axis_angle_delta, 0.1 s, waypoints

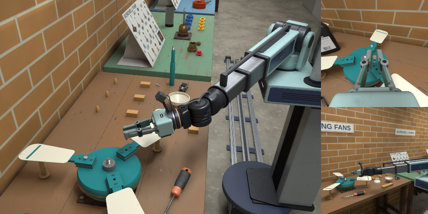R 633 628 1051, 92 33 -20, 34 -94 1, 11. Base. Camera 449 1321 1601, 11 -83 -54, -99 -14 2

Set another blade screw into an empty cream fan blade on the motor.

position: 0.0 -0.1 -0.4; gripper: 0.0
base: 0.0 0.1 0.0
